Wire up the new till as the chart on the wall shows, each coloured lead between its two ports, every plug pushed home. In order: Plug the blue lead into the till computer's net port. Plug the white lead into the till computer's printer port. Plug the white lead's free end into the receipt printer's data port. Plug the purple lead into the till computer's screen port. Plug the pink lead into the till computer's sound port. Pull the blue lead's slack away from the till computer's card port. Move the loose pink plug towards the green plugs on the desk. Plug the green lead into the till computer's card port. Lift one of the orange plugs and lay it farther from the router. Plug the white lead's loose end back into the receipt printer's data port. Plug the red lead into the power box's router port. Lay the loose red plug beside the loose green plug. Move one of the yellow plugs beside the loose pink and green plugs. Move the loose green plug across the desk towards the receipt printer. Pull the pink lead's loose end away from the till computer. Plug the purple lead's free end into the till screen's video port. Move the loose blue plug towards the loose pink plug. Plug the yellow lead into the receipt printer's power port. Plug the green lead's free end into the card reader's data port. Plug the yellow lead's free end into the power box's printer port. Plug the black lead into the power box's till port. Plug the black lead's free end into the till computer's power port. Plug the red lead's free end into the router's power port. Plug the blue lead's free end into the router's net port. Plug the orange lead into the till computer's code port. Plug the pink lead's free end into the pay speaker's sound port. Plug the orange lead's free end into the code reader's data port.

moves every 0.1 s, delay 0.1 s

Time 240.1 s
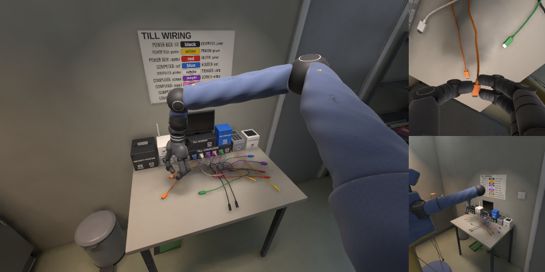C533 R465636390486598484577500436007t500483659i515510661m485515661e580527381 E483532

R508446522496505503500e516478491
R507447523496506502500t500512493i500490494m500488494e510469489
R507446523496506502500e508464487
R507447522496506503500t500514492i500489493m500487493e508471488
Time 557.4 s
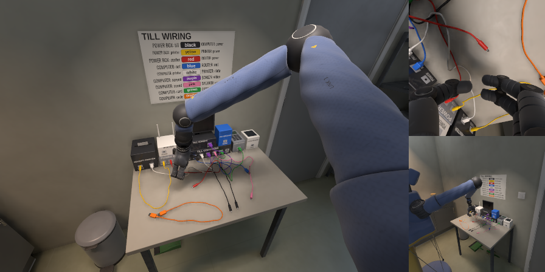C533 R474655404485598515484512402016t500480659i515519660m485519660e576511376 E483532

R545497473496455501500e554496485
R544497474496455500500e545495485
R544498473496454500500e537493485
R544497473496454500500e529490485
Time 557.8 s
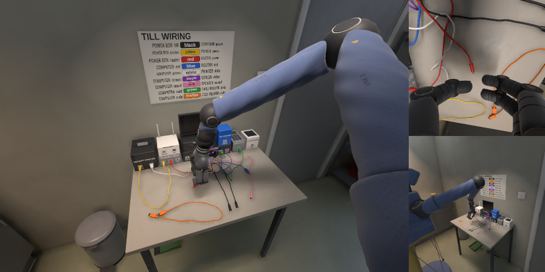C533 R492654392480598498548508413016t500480659i515519660m485519660e596507369 E483532

R544497473496454499500
R544497473497454498500
R543497473497455497500e513497493
R542497474497456497500e522515497
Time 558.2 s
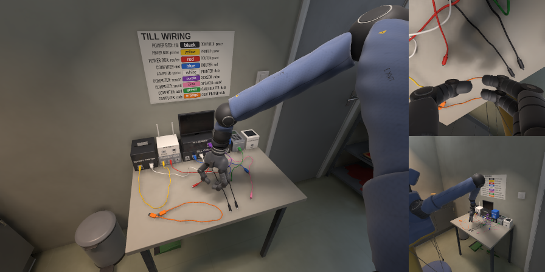C533 R511653380488598484592505461016t500480659i515519660m485519660e604503364 E483532

R539498476498459497500e527529500
R534498479499465497500e526533501
R525498484499474497500e517528502
R515498489499483497500e509517502
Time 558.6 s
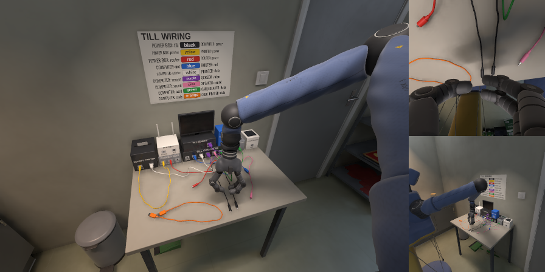C533 R525653371500598480599502510016t500480659i515519660m485519660e615514363 E483532

R506498495499491498500e502509502
Re500504502
R500499499
hold
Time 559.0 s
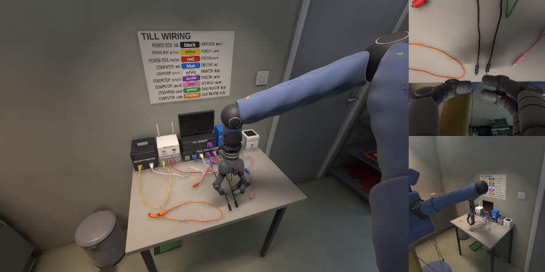C533 R527653370503598479598501518016t500480659i515518660m485519660e616516363 E483532

hold
hold
R499500499501500499500
R499505499503501498500e501513504
R498513499506502497500e502522507
